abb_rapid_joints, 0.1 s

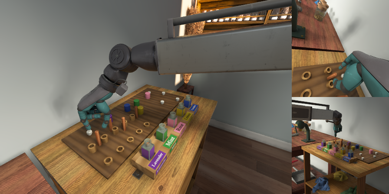R joints -11 83 232 23 -52 -39, 816 225 94, 0 1 -100, 75 66 0, 15, tips 15 24 122, 15 71 123, 6 36 87, -8 31 78, -19 32 71. Torso joints 684. Camera 498 428 367, 47 -75 -46, -85 -52 -2
MoveAbsJ [-11.3,82.7,232.4,22.9,-51.8,-39.3], vmax, fine, tool0;
g_MoveTo 15.0;
Set_thumb [15.3,23.7,122.0];
Set_index [15.4,71.3,122.8];
Set_middle [6.3,36.2,87.0];
Set_ring [-8.4,31.3,78.2];
Set_little [-18.5,32.4,70.5];
Set_torso [684.0];

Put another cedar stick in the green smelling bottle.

MoveAbsJ [-11.3,82.5,232.1,23.0,-51.6,-39.4], vmax, fine, tool0;
g_MoveTo 15.3;
Set_thumb [15.2,25.6,122.0];
Set_index [15.3,71.7,122.6];
Set_middle [6.3,36.3,86.6];
Set_ring [-8.4,31.0,77.6];
Set_little [-18.2,32.7,71.0];
